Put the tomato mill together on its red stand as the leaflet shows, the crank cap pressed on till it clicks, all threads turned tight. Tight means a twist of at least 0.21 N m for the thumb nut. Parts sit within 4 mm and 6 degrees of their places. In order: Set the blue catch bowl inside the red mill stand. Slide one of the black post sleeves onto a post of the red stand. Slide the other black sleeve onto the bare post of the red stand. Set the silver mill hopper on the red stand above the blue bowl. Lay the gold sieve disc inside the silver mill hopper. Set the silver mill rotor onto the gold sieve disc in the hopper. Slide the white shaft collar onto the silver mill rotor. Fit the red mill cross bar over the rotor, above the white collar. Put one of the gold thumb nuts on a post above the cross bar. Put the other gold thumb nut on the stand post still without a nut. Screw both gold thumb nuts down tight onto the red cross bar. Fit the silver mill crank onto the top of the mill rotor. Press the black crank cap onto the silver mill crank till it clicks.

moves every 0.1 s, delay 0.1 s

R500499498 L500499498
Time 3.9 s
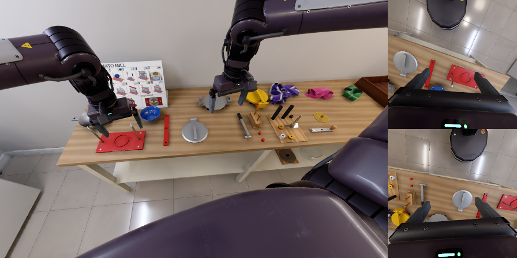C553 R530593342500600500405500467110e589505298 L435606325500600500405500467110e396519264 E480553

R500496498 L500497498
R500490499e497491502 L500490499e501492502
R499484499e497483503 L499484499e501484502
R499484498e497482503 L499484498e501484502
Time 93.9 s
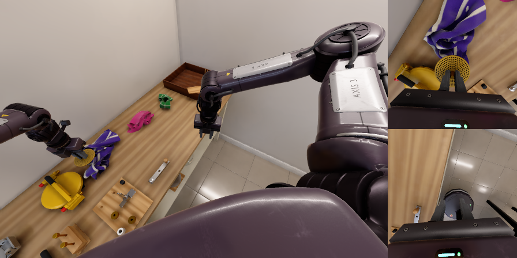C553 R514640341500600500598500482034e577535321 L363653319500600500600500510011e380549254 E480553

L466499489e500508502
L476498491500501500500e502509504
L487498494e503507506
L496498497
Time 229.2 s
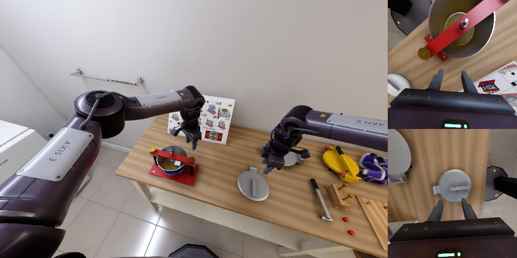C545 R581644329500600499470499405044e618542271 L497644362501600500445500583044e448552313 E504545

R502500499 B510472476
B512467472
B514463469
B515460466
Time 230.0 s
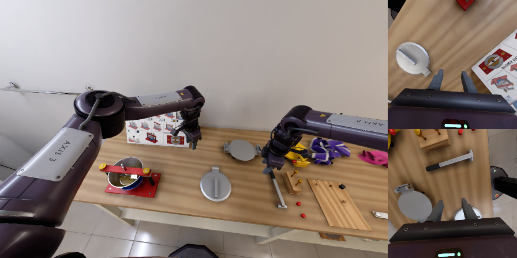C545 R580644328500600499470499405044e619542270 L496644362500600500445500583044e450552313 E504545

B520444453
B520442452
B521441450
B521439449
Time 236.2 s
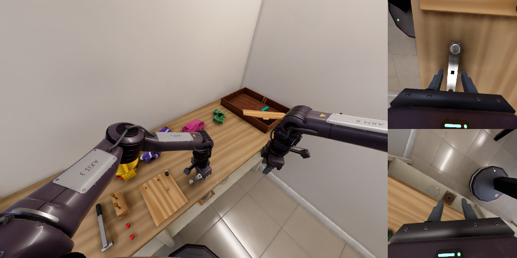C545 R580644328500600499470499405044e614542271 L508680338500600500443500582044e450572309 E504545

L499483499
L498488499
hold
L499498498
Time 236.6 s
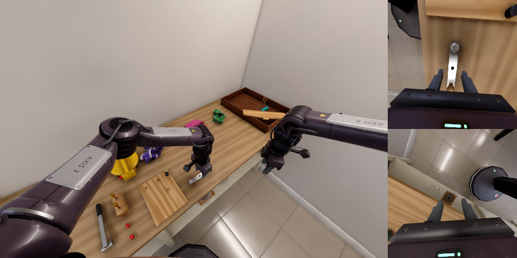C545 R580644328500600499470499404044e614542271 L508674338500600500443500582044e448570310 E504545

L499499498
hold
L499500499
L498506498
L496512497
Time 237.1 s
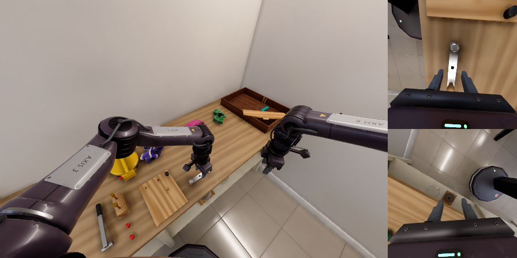C545 R580644328500600499470499405044e614542271 L508674338500600500443500582044e448570310 E504545

L496516498e507507498
L498517498
L499515498
L499510499
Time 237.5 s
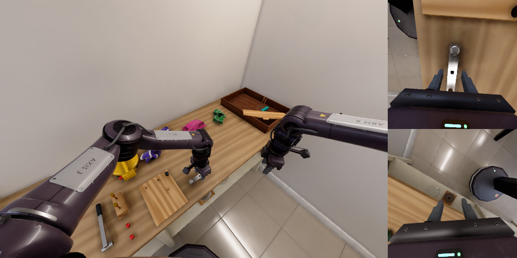C545 R580644328500600499470499405044e614542271 L507681337500600500443500582044e450574309 E504545

L499504500
L499501499
hold
hold
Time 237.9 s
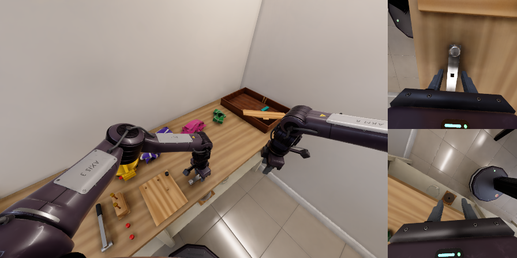C545 R580644328500600499470499405044e614542271 L507683338500600500443500582044e451575308 E504545

L499499499500500500460
L499499499500501500460
L499499498500501500460
hold
hold
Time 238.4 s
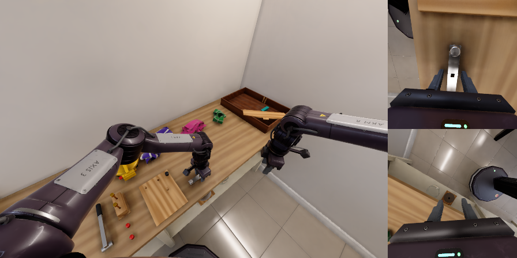C545 R580644328500600499470499405044e614542271 L507683337500600500444500583028e451575308 E504545

L498499499501499500472
hold
L499499499500500499500
L498498499
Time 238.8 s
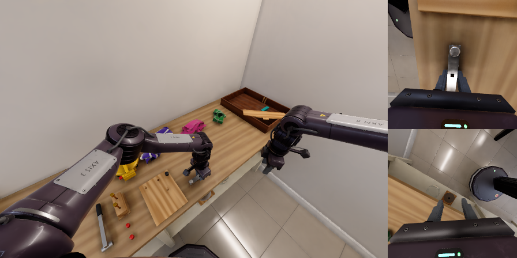C545 R580644328500600499470499405044e614542271 L507683337500600500443500582024e450575309 E504545

L494490500500502500500
L487480501501504500500
L475473504501507500500
L464469506501510499500
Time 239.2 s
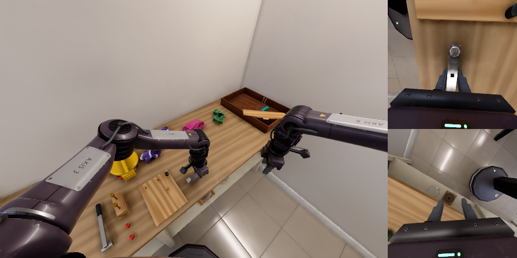C545 R580644328500600499470499404044e614542271 L501676339500600501449499586024e443569310 E504545

L458467507501512499500e461472502
L456466507501513500500e462469498
L456466508502513500500
L456468508502514499500
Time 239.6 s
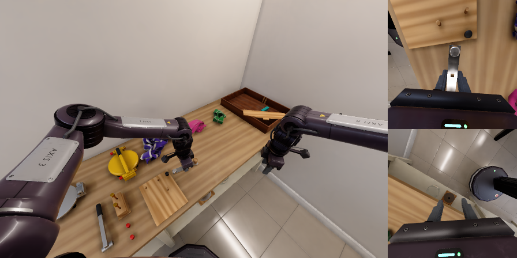C545 R580644328500600499470499404044e615542271 L483662343502600504466497594024e424557309 E504545

L453472508501514499500
L451476509501513499500
L449481509501513499500e467483483
L448483509501514499500
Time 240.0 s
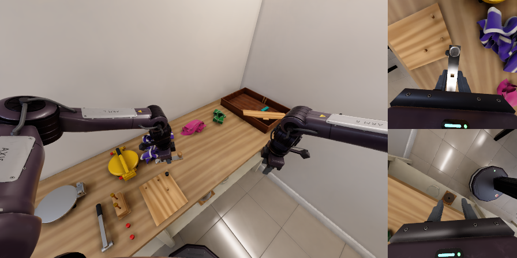C545 R580644328500600499470499405044e615542271 L462651347504600505486496599024e407548302 E504545

L450480509502515499500
L452477509502515499500
L452475508502515499500
L454473508501514499500e482488482
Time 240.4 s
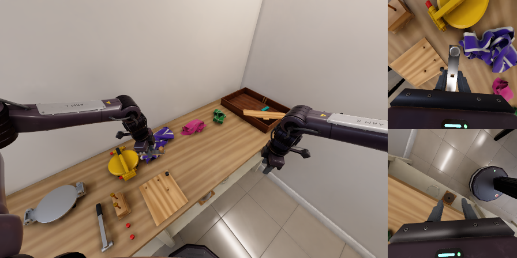C545 R580644328500600499470499405044e615542271 L441642352508600506509493599024e394543292 E504545

L457474507501513499500e486492485
L462476507501512499500e489498488
L471483504501509499500
L482488503500506500500
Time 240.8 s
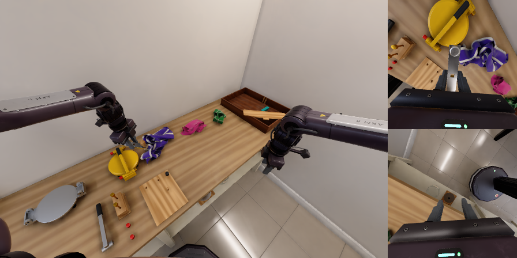C545 R580643328500600499470499404044e615542271 L424632355511599506526491596024e388541285 E504545

L491494500500503500500
hold
hold
L501498499
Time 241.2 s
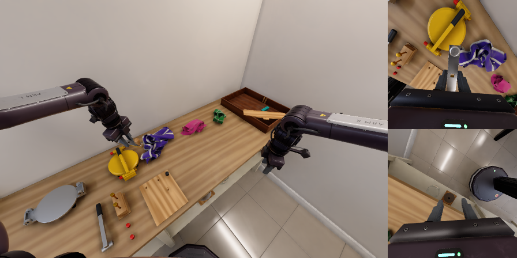C545 R580643328500600499470499405044e615542271 L422631355511599506529491595024e387540285 E504545

hold
B499503505
B497508514
B494514525
B492519535
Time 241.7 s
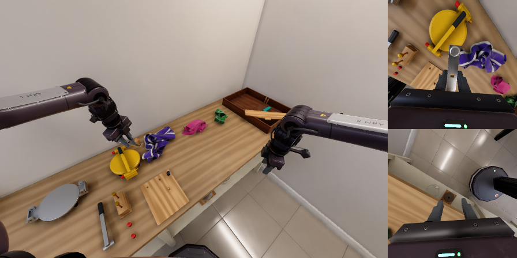C545 R580644328499600499470499405044e612542272 L421630355511599505529492595024e383540283 E504545

B490524544
B487528552
B485532559
B484535565
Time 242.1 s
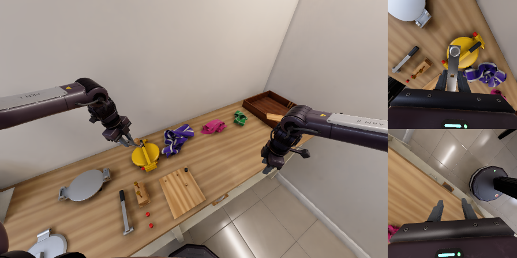C545 R580643328500600499470499404044e611541272 L422631355511599505528492595024e383540281 E504545

B483538570
B481540574
B480541577
B480542579
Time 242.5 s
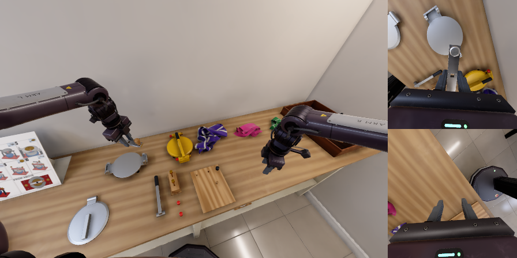C545 R580644328500600499470499405044e610541273 L422631355511599505529492595024e382540280 E504545

B480542579
B480541577
B481539574
B482537570
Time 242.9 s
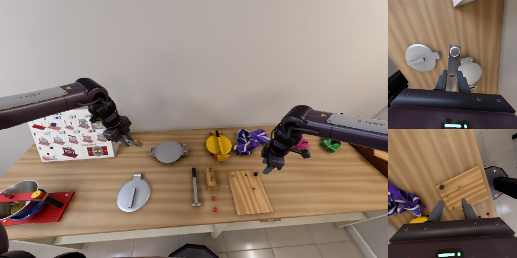C545 R581643328500600499470499404044e612541273 L422631355511599506529491595024e383540280 E504545

B484535564
B486532558
B488527551
B489523543
